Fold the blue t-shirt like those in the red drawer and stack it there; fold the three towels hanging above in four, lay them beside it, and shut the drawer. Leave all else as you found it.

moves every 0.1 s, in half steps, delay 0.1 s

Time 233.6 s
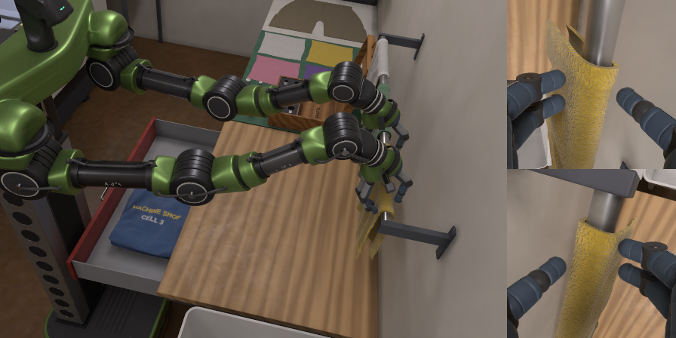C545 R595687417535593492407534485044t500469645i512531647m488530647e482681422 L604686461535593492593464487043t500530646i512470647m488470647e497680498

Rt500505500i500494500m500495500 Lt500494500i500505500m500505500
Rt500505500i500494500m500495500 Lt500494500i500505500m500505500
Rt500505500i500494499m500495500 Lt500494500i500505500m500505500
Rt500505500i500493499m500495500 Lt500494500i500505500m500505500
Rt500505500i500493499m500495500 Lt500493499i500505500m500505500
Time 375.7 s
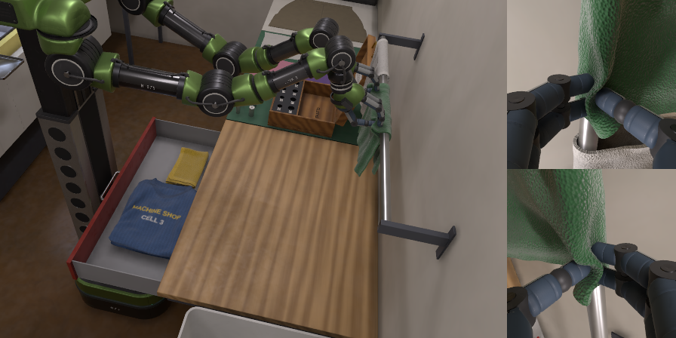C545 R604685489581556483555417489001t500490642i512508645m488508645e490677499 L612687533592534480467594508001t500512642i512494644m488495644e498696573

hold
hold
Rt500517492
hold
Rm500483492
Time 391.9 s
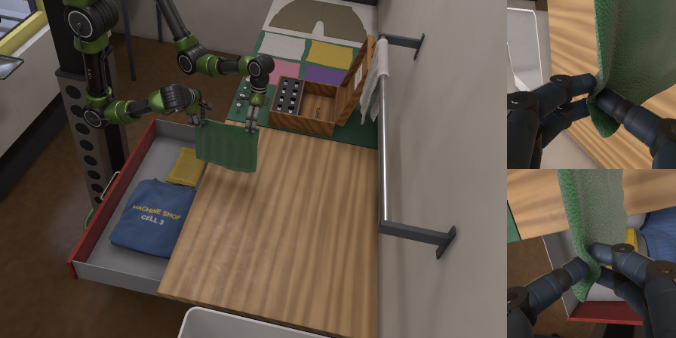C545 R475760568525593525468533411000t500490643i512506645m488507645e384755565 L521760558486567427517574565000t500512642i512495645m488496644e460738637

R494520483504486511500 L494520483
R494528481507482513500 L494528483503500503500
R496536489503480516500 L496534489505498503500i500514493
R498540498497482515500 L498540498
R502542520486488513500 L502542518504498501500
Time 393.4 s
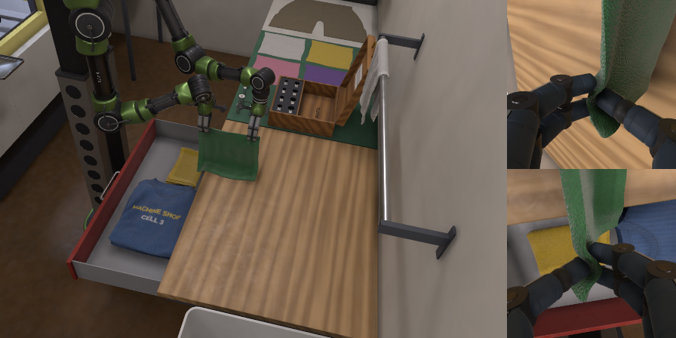C545 R478784584501600491476492403000t500491642i512506645m488507646e392755561 L525784575485573433515569571000t500512642i512495644m488496644e457743645

R511554563480498504500 L511554559502500498500
R511556563482498504500 L511554559503500497500
R511556563482500504500 L511554559
R509556561485500505500 L511556559502500500500
R509556561489500504500 L510556557
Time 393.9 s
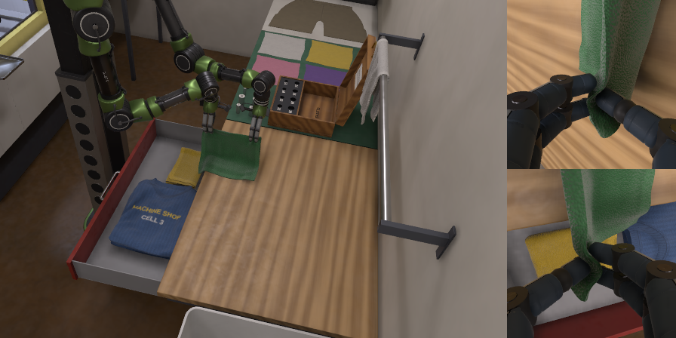C545 R481795597498597477478477405000t500491642i512506645m488507646e399755563 L527795587486574434516567572000t500512642i512495644m488496644e455745650

R509556560493498504500 L510556557
R509558560 L510556557498500500500
R511556559 L510556557
R510556557500500502500 L510556557498500498500
R510552555 L509552553498500498500
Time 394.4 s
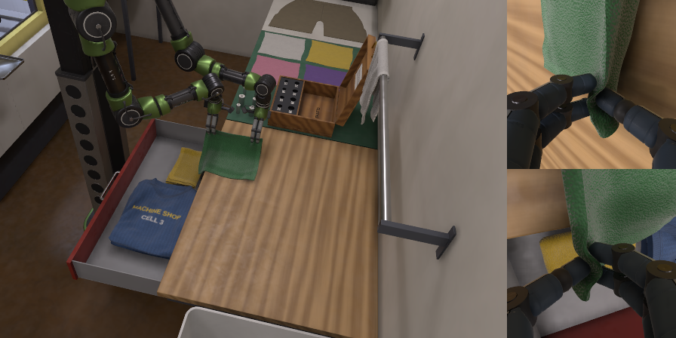C545 R484808610495595471479470407000t500491642i512506645m488507646e406754568 L530809600485573433515568572000t500512642i512495644m488496644e455746654

R507550550 L508548549
R507542541502498500500 L506540540498500500500
R503532532 L505532532
R502520520 L502518518
R498510511502500500500 L500508510
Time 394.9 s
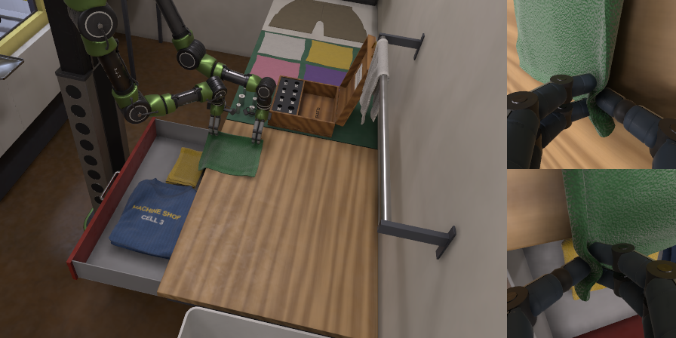C545 R485818619494595471480470407000t500491642i512506645m488507646e412753573 L532818609485572432515570570000t500512642i512495645m488496644e456746658

R499502504
hold
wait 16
Rt500510495i500492496m500491495 Lt500489495i500506496m500506497
Rt500491502i500512501m500510500 Lt500508501i500487501m500486502
Rt500474503i500526502m500526501 Lt500523503i500471502m500470503
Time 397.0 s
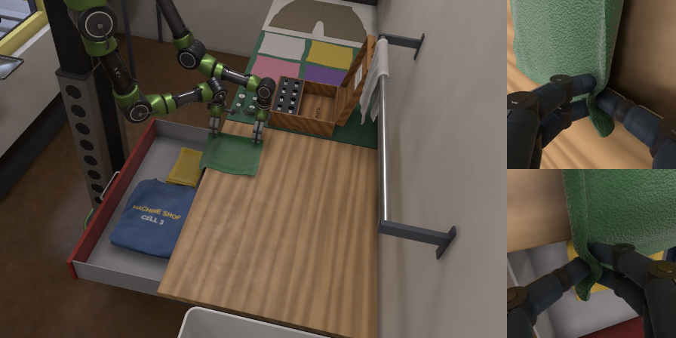C545 R486818620494596471480471406000t500491642i512507645m488508646e412753573 L532818610485572432515569570000t500512642i512495644m488495644e456746658

Rt500470503i500525501m500525501 Lt500528503i500472502
Rt500476502i500524501m500525501 Li500476501m500476501
Rt500489501i500513500m500513500 Lt500517501i500488500
Rt500497500m500506500 Lt500517502m500494500
Ri500502500 Lt500518502
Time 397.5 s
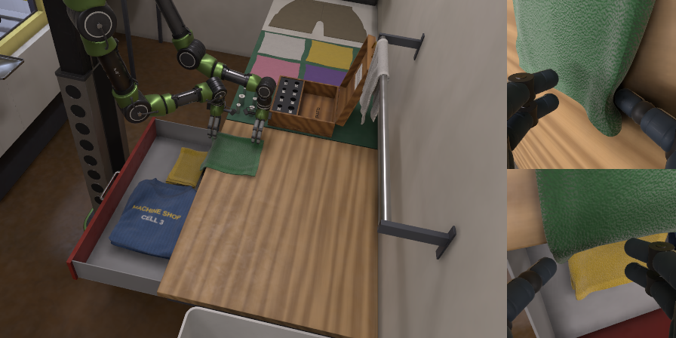C545 R485818620494596471480471406058t500461646i512536647m488536647e412753573 L532818610485572432515569570047t500529644i512464646m488464647e457746658

Lt500520502
Lt500522501
L497508503t500523501
Lt500525501
Lt500526501
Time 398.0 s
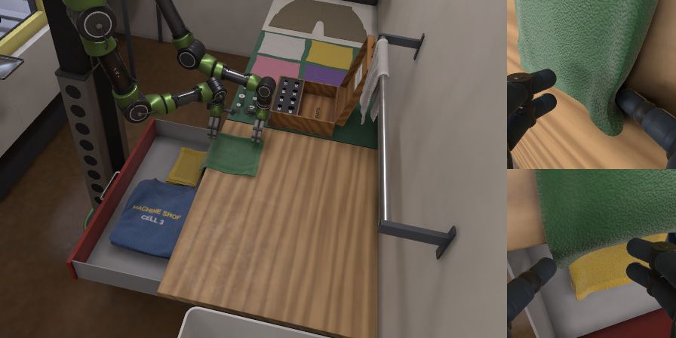C545 R485818620494596472480471406059t500461645i512538647m488537647e412752573 L532817609485572432515570570051t500531644i512463646m488462647e457746658

Lt500527501
Lt500529500
Lt500530500
Lt500531499
Lt500532499
Lt500533499
Lt500534498
Lt500535498
Lt500536498
Lt500536497
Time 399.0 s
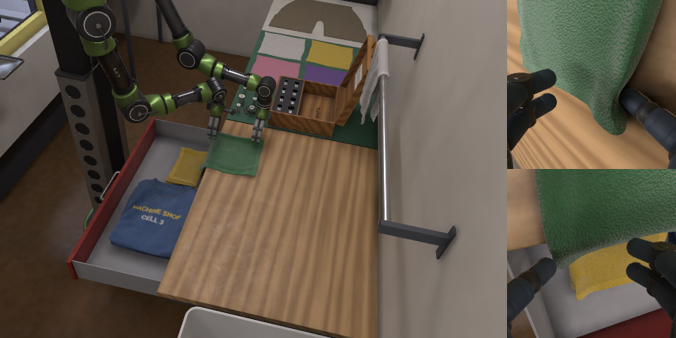C545 R485818619494596472480471406059t500461645i512538647m488537647e412752573 L532816609485572432515570570054t500534645i512463646m488462647e457746658

Lt500536497
Lt500536497
Lt500537496
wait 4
R501488506 L498510519
R503474512 L501500533
R501458514500496498500 L501488543500496500500
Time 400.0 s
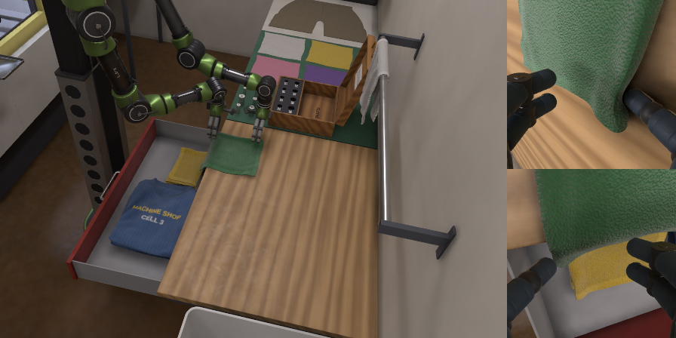C545 R485817620494596472480471406059t500461645i512538647m488537647e412752573 L533815610486572432516569570059t500539645i512463646m488462647e457746658

R495450513499492496500 L499478545500492498500t500530497
R484454499498482490500 L488474539499484496500t500525497
R474464483499474486500 L475476528497476495500t500517498
R465474469498466482500 L463478518496470493500t500506499
R461480459498462480500 L455476512496468491500t500496501
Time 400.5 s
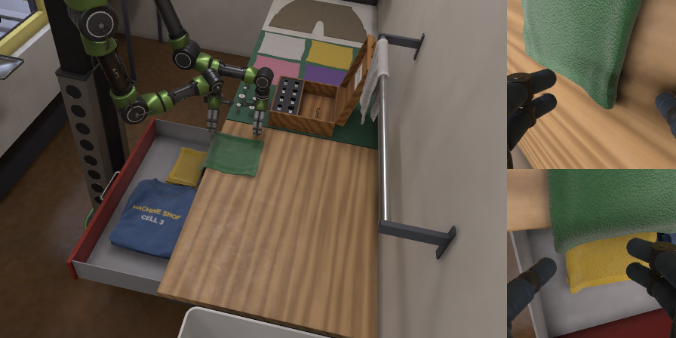C545 R484809620503596471489471405059t500461645i512538647m488537647e409753572 L532811617494572431510569571086t500566643i512463646m488462647e451749662

R460484457495462478500 L451474508496468491500t500481503
R461486459495462478500 L447476509494468491500t500476502
R463490459493464479500 L443478510492468491500t500480501
R463492461492464479500 L441480511492468491500t500488500
R465496458489464478500 L437482511492468491500
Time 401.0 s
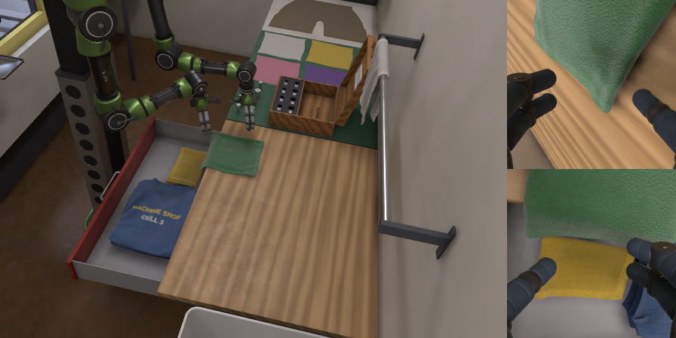C545 R476806612525593472510469406059t500461645i512538647m488537647e395755562 L522806619516569429498572570063t500543646i512463646m488462647e432754666

R463498459489464478500 L433482510492468491500
R463500459487464478500 L428484509492468490500
R463500461487464478500 L426486508490468490500
R465502460485464479500 L424490508490468490500
R465506460485466479500 L424492508490470490500
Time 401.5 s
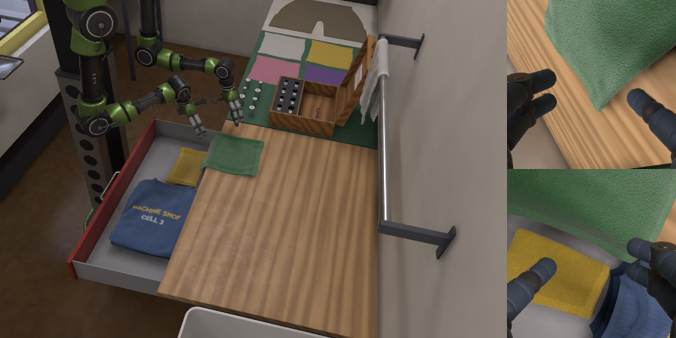C545 R469805603547585474528458414059t500461645i512538647m488537647e381754552 L509802621537563432487576564060t500539646i512463646m488462647e410755671

R467510460483466477500 L422494508488470490500
R467512462483468477500 L422496508488470490500
R467512462480468476500 L422500508487470488500
R470514464480470476500 L424504506485470489500
R470516465479470476500 L424508506485470489500
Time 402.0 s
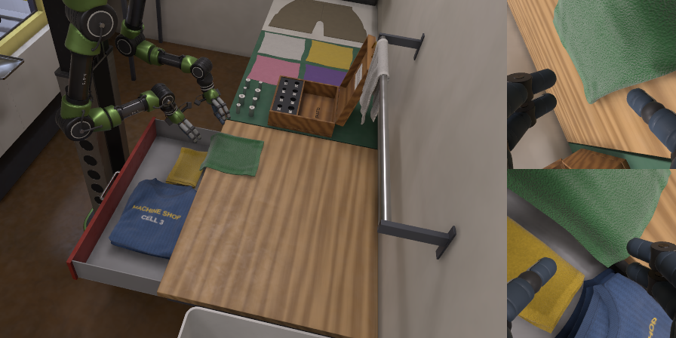C545 R463807595566572478539442428059t500461645i512538647m488537647e369750541 L493801623556554437480582554060t500539646i512463646m488462647e388750680

R473520467479470476500 L426510506485470489500
R475522469477472476500 L429512505485472489500
R477522470476474474500 L433516504483472489500
R478524472474474475500 L435522504483472487500
R480526474474474475500 L439526501483472487500
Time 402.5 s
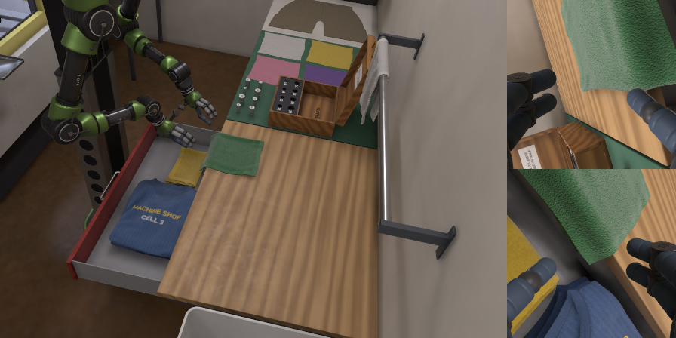C545 R458811588581556482540425448059t500461645i512538647m488537647e363745530 L479804624572543446477589540060t500539646i512463646m488462647e378742698

R482530475474476475500 L443530500483474487500
R485530477474478475500 L449534499481474488500
R485532479472480475500 L454540497481474488500
R488532482472480473500 L460542494481474486500
R493534487472480473500 L468546493479474486500
